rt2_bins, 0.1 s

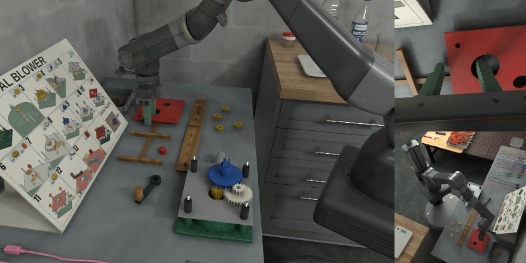R 722 62 20, 0 0 -100, 46 -89 0, 50. Base. Camera 145 662 514, 46 -70 -55, -82 -57 3

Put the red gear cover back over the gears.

0 128 128 128 128 128 128 232 128 128 128
